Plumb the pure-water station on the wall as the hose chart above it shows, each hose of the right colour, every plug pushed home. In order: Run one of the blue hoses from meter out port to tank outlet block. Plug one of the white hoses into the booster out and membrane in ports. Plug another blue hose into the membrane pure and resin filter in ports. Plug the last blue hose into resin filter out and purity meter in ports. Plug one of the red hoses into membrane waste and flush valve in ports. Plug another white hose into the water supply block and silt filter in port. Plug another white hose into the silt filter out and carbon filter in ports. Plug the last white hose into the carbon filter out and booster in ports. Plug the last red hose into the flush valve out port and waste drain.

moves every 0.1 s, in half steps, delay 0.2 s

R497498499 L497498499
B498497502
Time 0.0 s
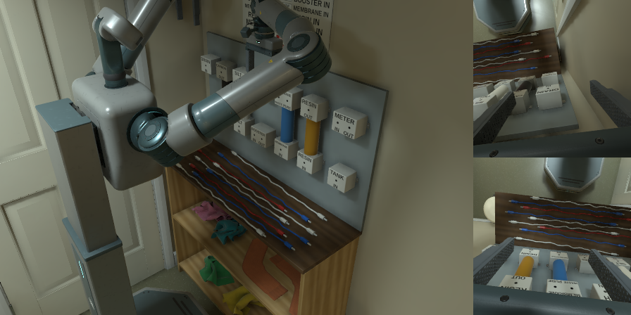C531 R518631577500600500440500580128e539578496 L443603704500600500440500580128e437552620

B494490507
L497498495 B488480513
B482471520
B476462525
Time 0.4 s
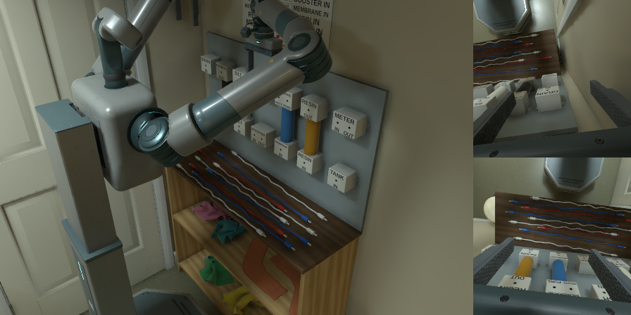C531 R518631577500600499438500579128e540578494 L440604702500600499438501579128e436552616

B472454530
B469449534
B467445537
B467443538
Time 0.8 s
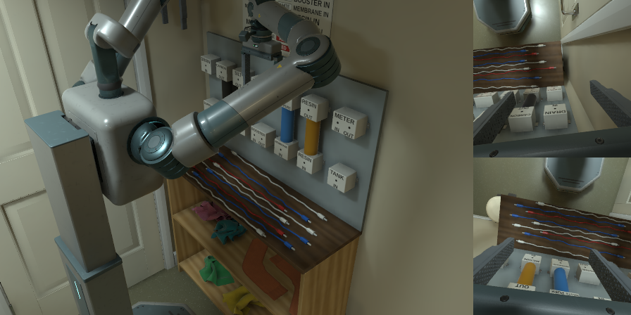C531 R516630563500600500432500573128e545578485 L427603681500600500432500573128e431552597

B467443538
B468446537
B469449534
B472455531
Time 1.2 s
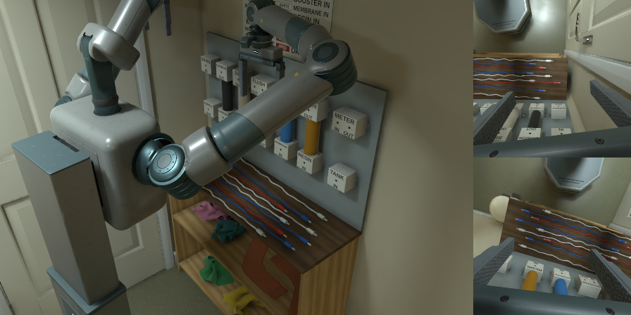C531 R515631549500600500424500565128e553578474 L414603655500600500424500565128e427552573

B477462526
B482470520
B487479514
B493490508
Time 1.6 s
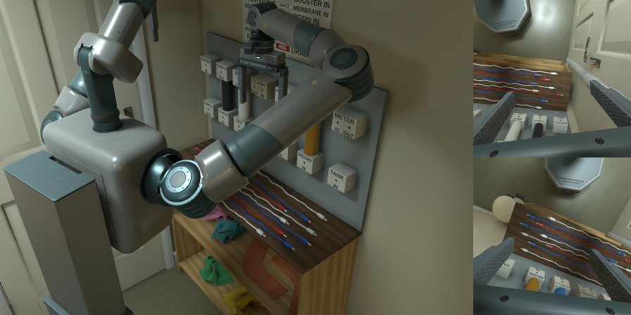C531 R516630538500600500419500559128e559578467 L406603636500600500419500559128e425552556

hold
hold
hold
hold
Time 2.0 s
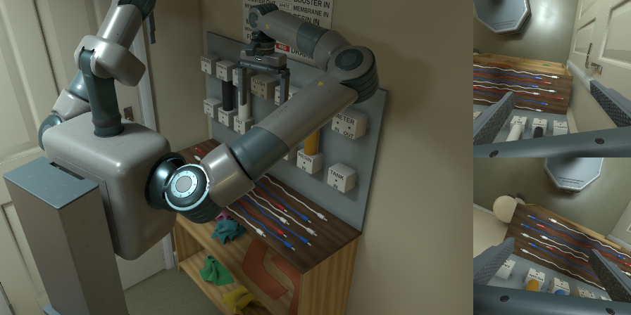C531 R515631537500600500418500557128e560578467 L405604634500600500418500557128e425552553

hold
hold
hold
hold
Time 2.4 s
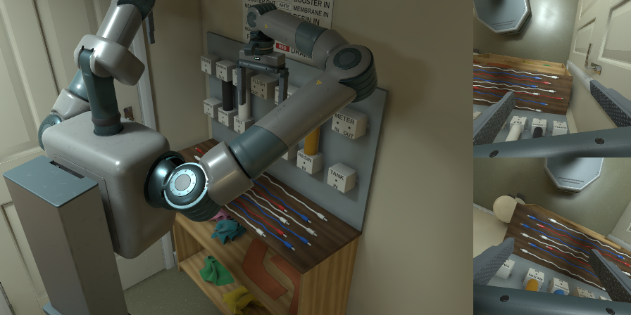C531 R515630537500600500418500557128e560578466 L405603633500600500418500557128e425552552

hold
hold
hold
hold
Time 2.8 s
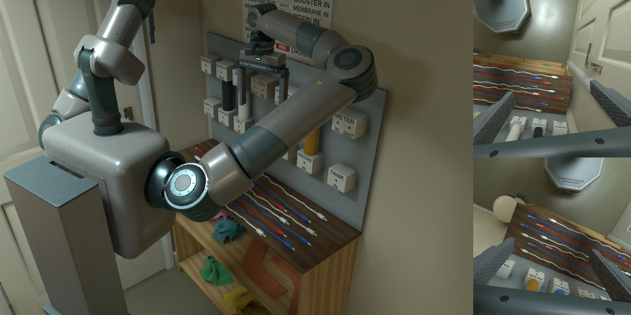C531 R515631537500600500418500557128e560578466 L405603634500600500418500557128e425552553

R498500497 L498500497
R499508498e501514504 L499510498e500516507
R499526498e501530504 L499526498e500532507
R499544498e501548504 L499544498e502548506
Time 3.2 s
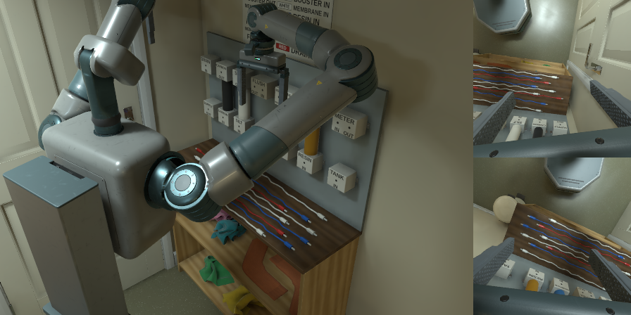C531 R515631537500600500418500557128e560578466 L405604634500600500418500557128e425552553

R499560498e503560505 L499560498e504558507
R499562498e503562505 L499562498e504562507
R499560498e502562503 L498560497e503562505
R499558498e501560504 L498558497e502562506
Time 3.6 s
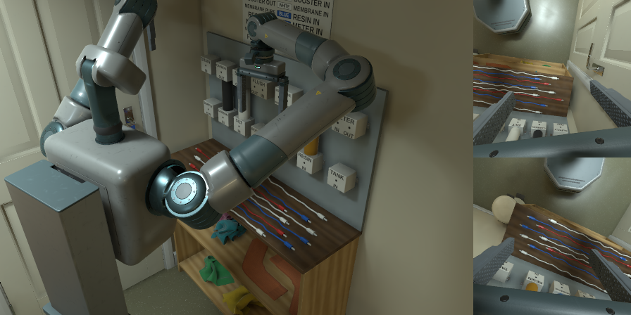C531 R515639537500600500418500557128e560586466 L405612634500600500418500558128e426560553

R496558498e501560504 L496558498e502562506
R496554498e501558504 L496554498e500560507
R496542498e498552504 L497544499e495556508
R499524498e497538502 L499526498e494542506
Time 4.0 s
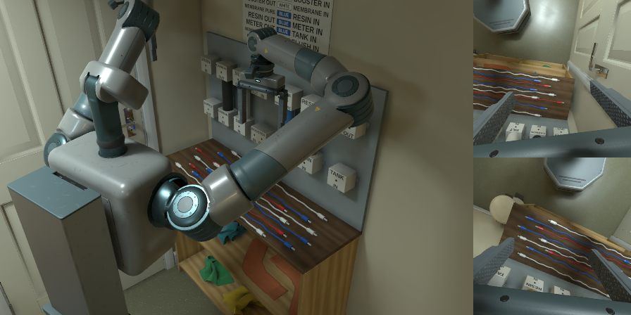C531 R515649537500600500418500557128e560595466 L405622634500600500418500558128e426569553

R499510498
hold
hold
hold
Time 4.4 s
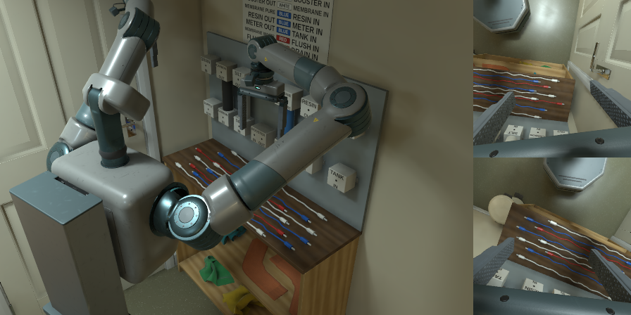C531 R515652537500600500418500557128e560599466 L405625634500600500418500557128e425574553

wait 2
L496500498
hold
L492500498501498502500
L487502499499496503500
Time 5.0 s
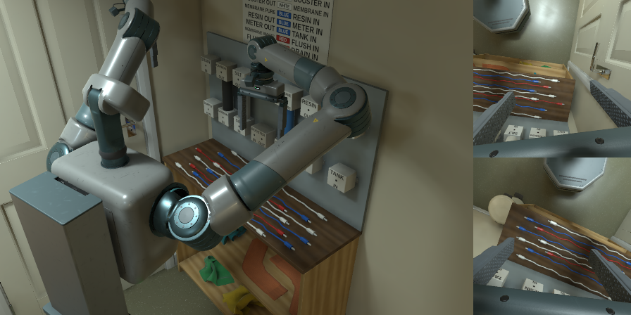C531 R515652537500600500418500557128e560600466 L405625634500600500418500557128e425574553

L484504501499494503500
L481506500498494504500e506516517
L477506501499492506500e512518518
L474506500500492507500e513522520
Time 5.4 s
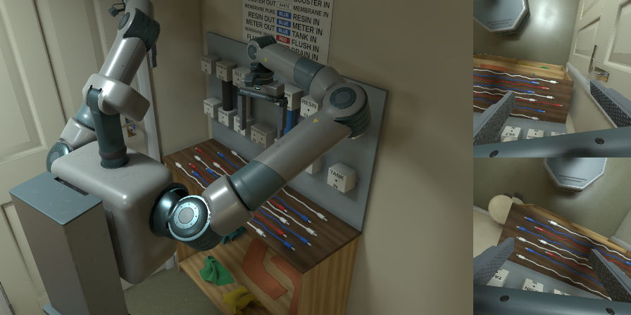C531 R515652537500600500418500557128e560600466 L403626634498600499417499555128e425575554

L471506500500490507500e513522520
L467508500500490507500e512524523
L464508500499488510500e514526525
L461508502499486510500e515528526
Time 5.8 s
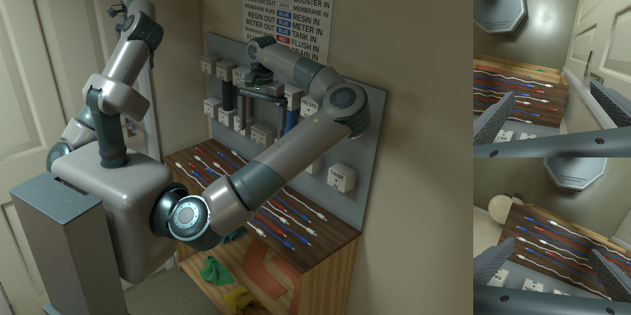C531 R515652537500600500418500557128e560600466 L399627634495600499414496551128e427577556

L460508500499484513500e516532525
L457506499500484514500e517534527
L455504496500484514500e519536526
L452502496501482516500e520540527
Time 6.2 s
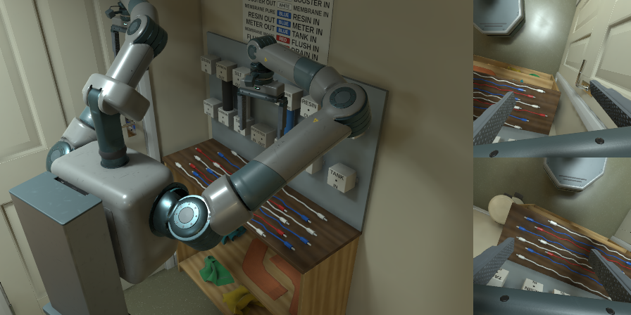C531 R515652537500600500418500557128e560600466 L392629635489599498411491544128e430581559

L451502494501482516500e521542529
L451500494502482518500e522546531
L452498493502480518500e522548531
L454494492503480519500e522552531
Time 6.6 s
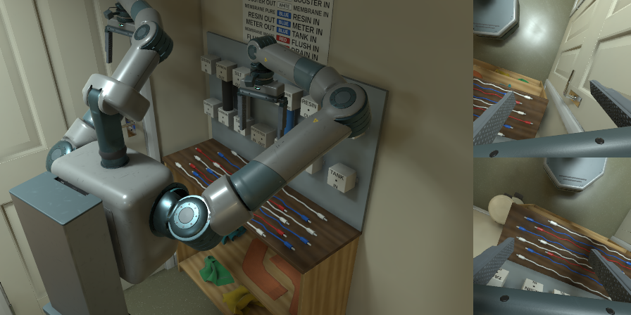C531 R515652537500600500418500557128e560600466 L385629635480598497408483535128e433587563

L455492489504480521500e524554530
L456488488504480524500e525558531
L460484486505480526500e527560530
L463482483505480526500e525564531
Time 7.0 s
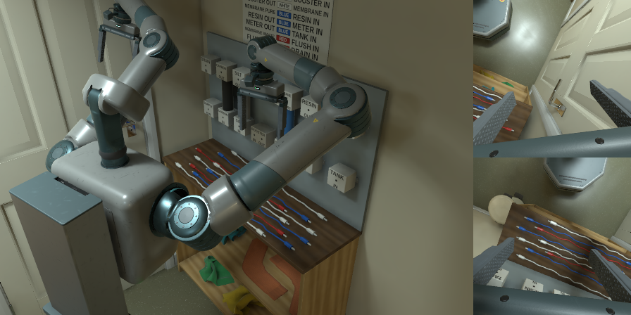C531 R515652537500600500418500557128e560600466 L378628633470595496407472524128e437595567

L467478483507480526500e526568529
L472476482509480528500e526570529
L478472481510480530500e526574526
L487468480510482530500e525576524
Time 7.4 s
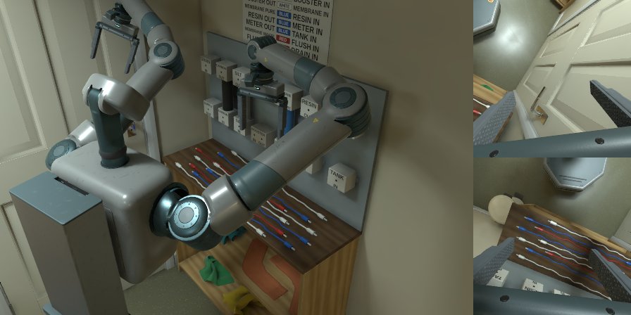C531 R515652537500600500418500557128e560600466 L373625631457590495410458513128e441605571

L494466480511484531500e524580525
L503464479512484533500e524584522
L512464478513486535500e525586520
L521464477513488535500e526590514
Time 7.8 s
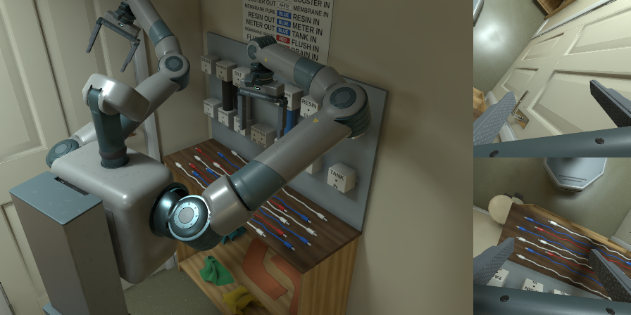C531 R515652537500600500418500557128e560600466 L371620628443582496418443501128e445617574

L531464478514490536500e525592512
L538464478514492536500e523594509
L542466477513494539500e516600514
L532464479508496542500e505604518
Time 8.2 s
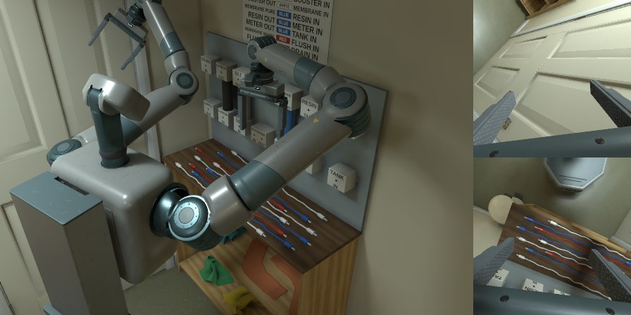C531 R515652537500600500418500557128e560599466 L376614625428570498431428491128e450631576

L502456482499496550500e482608535
L461444485483496559500e452608558
L428432485468494561500e424604573
L415422483455490563500e402596580
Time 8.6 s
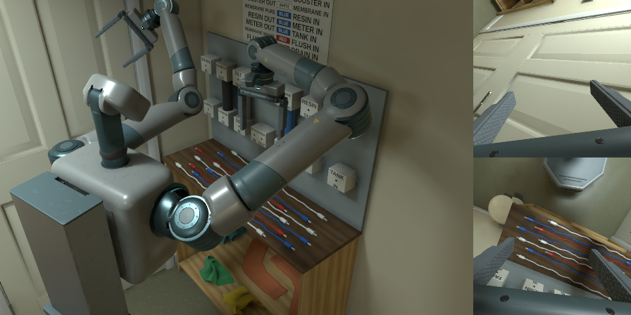C531 R516652537500600500418500557128e560600466 L378608622413548498452413489128e449647581

L419414479448484563500e390594576
L436408475442478564500e382590572
L458406472439472564500e375588565
L483406473436466563500e367590556
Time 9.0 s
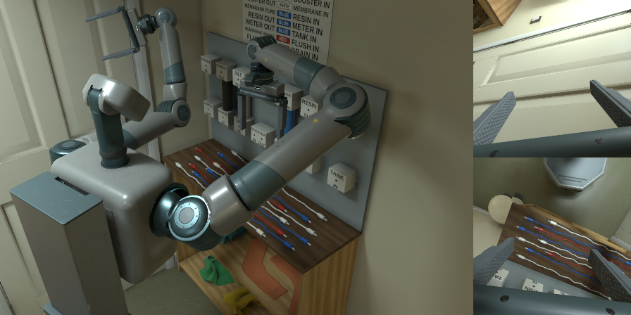C531 R515652537500600500418500557128e560599466 L366595620402514484484402512128e433661593

L507410474433460562500e362584549
L530418483430454562500e356586539
L547426496426446562500e350582530
L561436510423436562500e342578521
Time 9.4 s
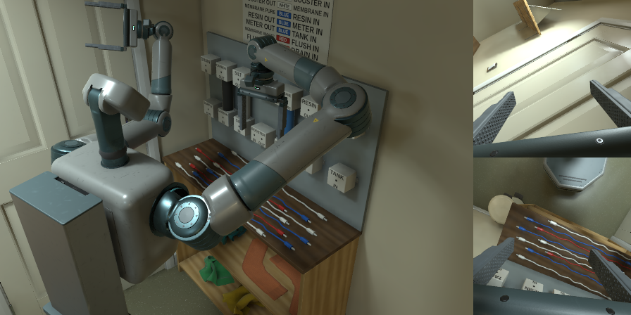C531 R515652537500600500418500557128e560600466 L365581616410472468511412546128e412675601

L570440524423424562500e341568513
L573444529431414559500e340550506
L578442525442406557500e343526504
L582442516456400553500e344502501
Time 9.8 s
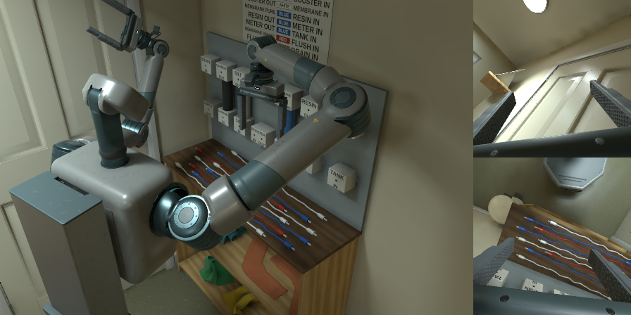C531 R515652537500600500418500557128e560600466 L375571619441430460511444582128e387686604

L589448512467396552500e349486498
L596458509481394551500e354468495
L606472505492394550500e358456490
L612486499506394549500e364438488
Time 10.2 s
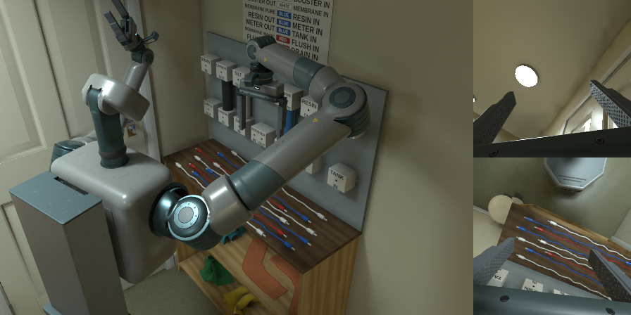C531 R515652537500600500418500557128e560600466 L389563622487410458475462589128e363686604

L616502491520396549500e368426483
L614522492533398550500e374416479
L614550495543400551500e380414473
L617584500557404551500e395416470
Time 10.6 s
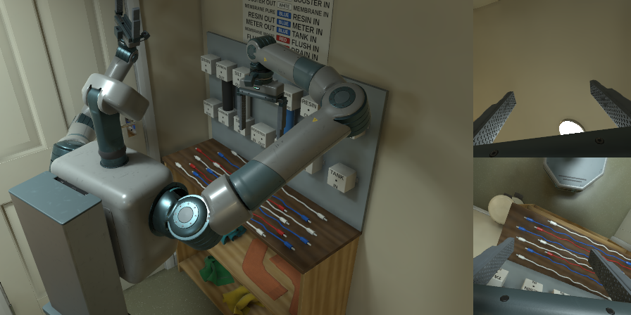C531 R515652537500600500418500557128e560600466 L408562622535416459442446561128e342676602

L631624496569418551500e429428479
L646658482580438550500e468446492
L658682464587460549500e511460510
L659696451589480549500e540468522
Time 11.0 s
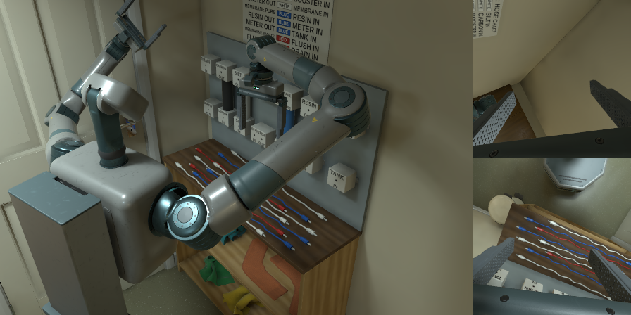C531 R515652537500600500418500557128e560600466 L428580622574445461443418509128e329665598

L650706445591494548500e555472526
L634712446591502548500e561470527
L611714454591508548500e562468526
L589712464588514548500e561464525
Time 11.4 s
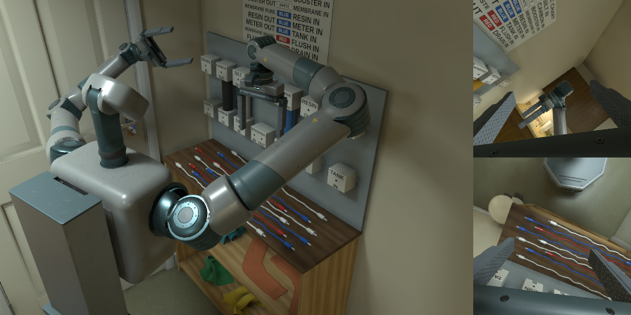C531 R515652537500600500418500557128e560600466 L453612615587487452466414462128e335661601

L567710478587518549500e562464522
L545704492585522550500e560462518
L525694505582524549500e562462519
L506682520580526550500e558464515
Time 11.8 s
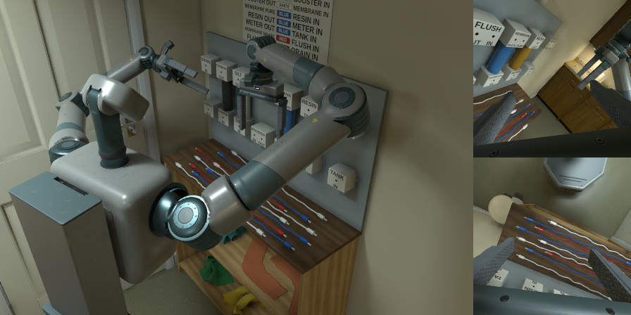C531 R515652537500600500418500557128e560600466 L465646611579534449481434427128e344655605

L489666534578528550500e556460513
L475650545574530552500e554458510
L461632557572530551500e554460510
L452614565568530553500e549460506
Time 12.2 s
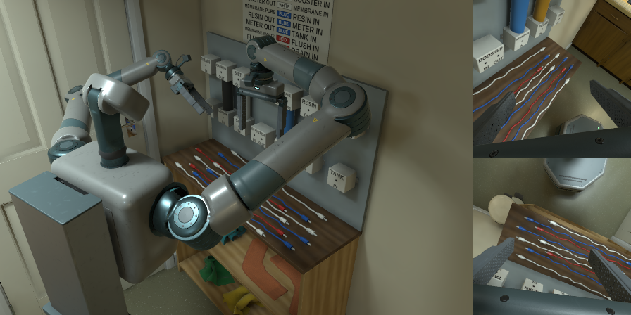C531 R515652537500600500418500557128e560600466 L465675616558572462482466408128e352650607

L443594573565530553500e549462506
L437576579561530553500e551462505
L435558583558530553500e547462503
L435544583554528553500e546464501
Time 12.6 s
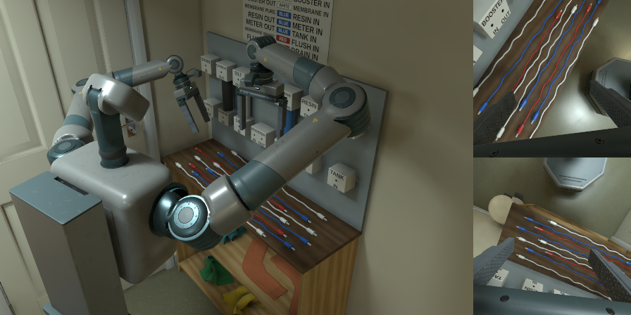C531 R515652537500600500418500557128e560599466 L457692627529594485472494404128e358643608

L438532581553528552500e545462499
L444526575549528549500e548466500
L453524567546528549500
L463526557542528547500
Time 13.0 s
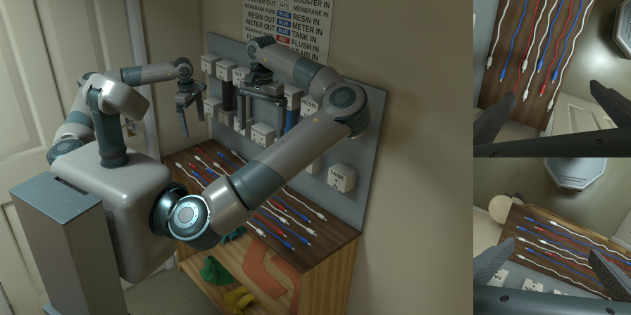C531 R515652537500600500418500557128e560600466 L447699641501599511456511411128e365638608

L473530551538530544500e553488501
L484532541534530542500e558490501
L491534534531532540500e555494500
L496532527528532536500e550500501
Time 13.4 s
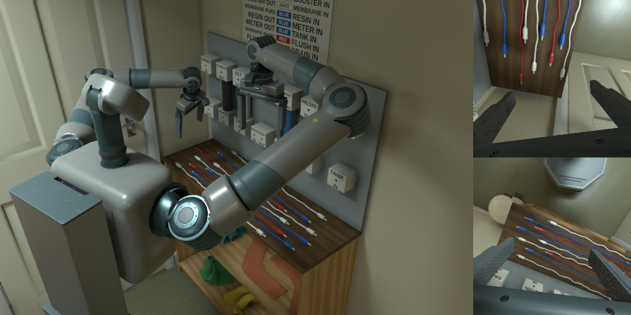C531 R515652537500600500418500557128e560600466 L442704650481592534439516422128e372635608

L501530523526530533500e548502500
L501526521524528530500e545502499
L505522518521528529500
L505518516519526526500
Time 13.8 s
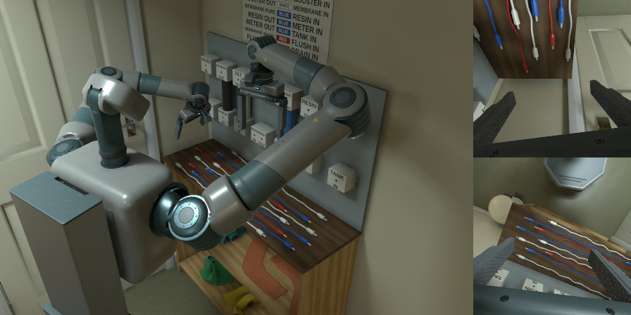C531 R515652537500600500418500557128e560599466 L442709654471581551424513436128e379634608

L506514513515524523500
L505512511514522522500
L505510508513520520500e529502498
L507508507511518517500e529500498
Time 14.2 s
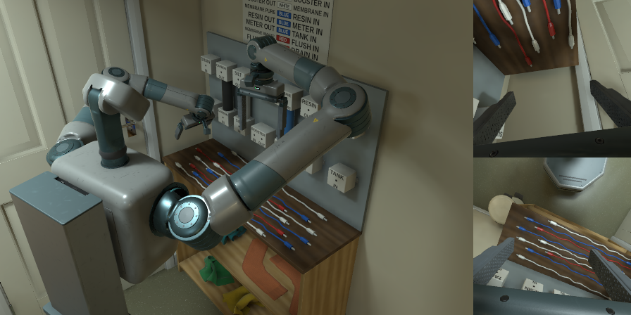C531 R515652537500600500418500557128e560600466 L442712657468571562415507448128e384635607

L506504506511516514500
L505502504509514511500
L504502502507510510500
L501502502505508508500
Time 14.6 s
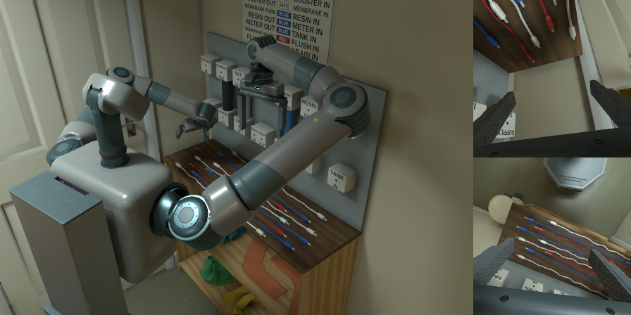C531 R515652537500600500418500557128e560599466 L444713658469564570410502457128e387635607

L501502502
hold
hold
hold
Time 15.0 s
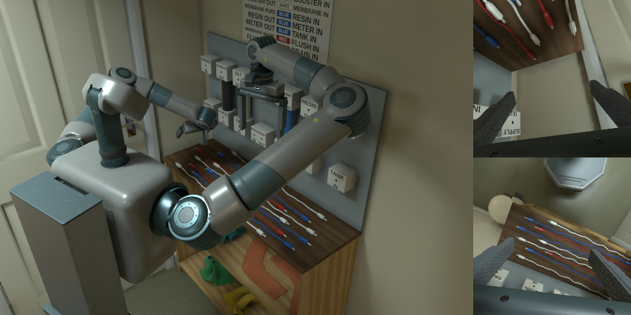C531 R515652537500600500418500557128e560599466 L444714659469562572408500460128e388635607

hold
hold
L499496496
hold
hold
L498496497
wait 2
R503506501501504497491 L498500497500500500491
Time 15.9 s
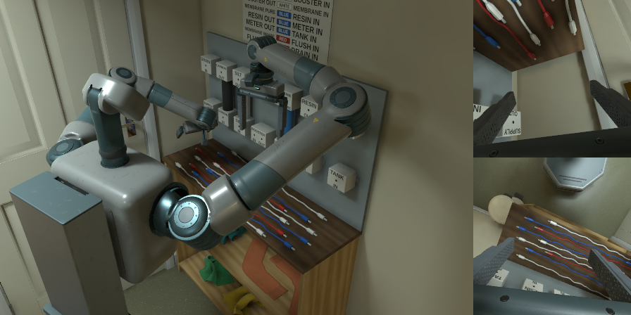C531 R515652537500600500418500557128e560599466 L444713659469562572408500460128e388635607

R507516503500510493467 L499502498500500500467
R515532509501520487500 L499508498
R521544515502530482474 L499512498500500500475
R528556518502538477500 L499516498
R530560516503540475474 L499518498500500500474
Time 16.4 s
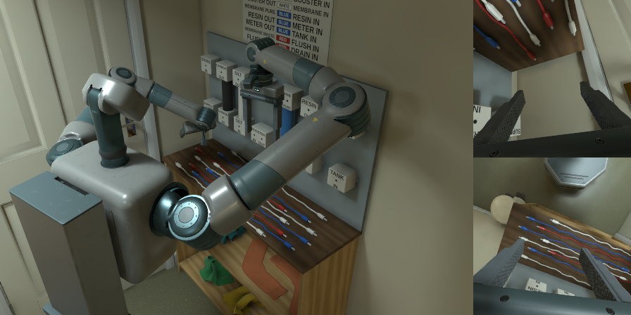C531 R517656538504600500422503563080e560599468 L444714659469562572408500460080e389635607

R529562515501542473500e480494535 L499520498
R530560514503542472482 L499520498500502500482
R531562511503542472500 L499518498
R533566510503544472497 L500518500500500500497
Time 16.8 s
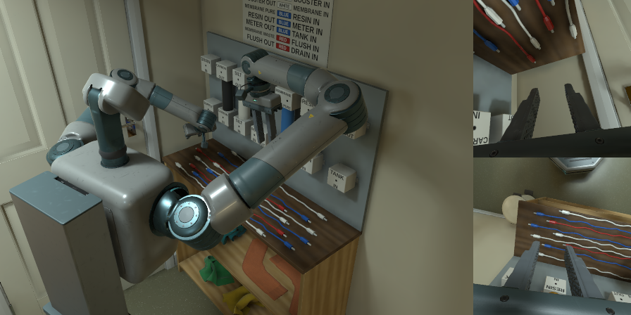C531 R522665541517598498439512578028e557599472 L444718659469562572408500460030e389637607

R535574510503544472500 L504518502
R538580511503544472500 L508518505
R538586511503542472500e477522563 L510516505
R536588512503542472500 L510516505
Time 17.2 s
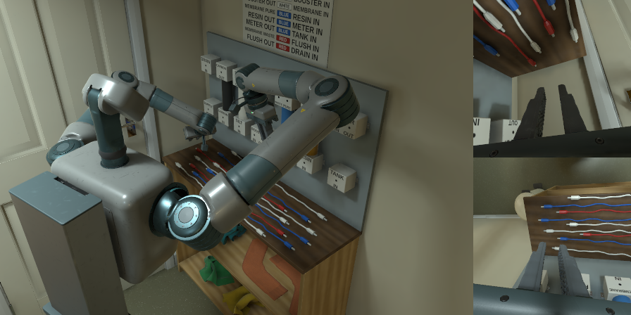C531 R527677543532595493463519591022e554600480 L444721659469562572408500460023e390640607

R534588509503542472500 L509516506
R532586508503542472500 L509516506
R529586505503542472500 L509516506
R528586503503542472500 L510516505
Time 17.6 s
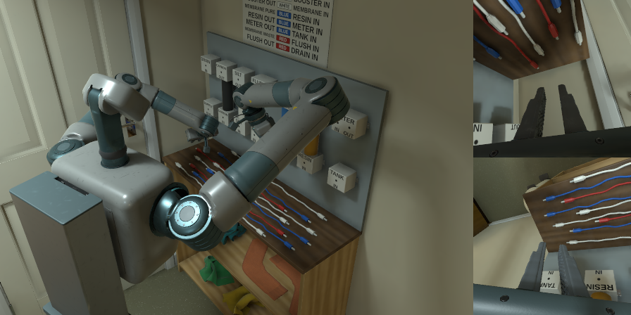C531 R533691545543589485488522597022e550605491 L446724661469562572408500460023e393642607

R524586501503542472500 L510516505
R519584500503542472500e466558572 L510516505
R515584497503542472500e463562572 L512516507
R512582497503544472500 L510516508
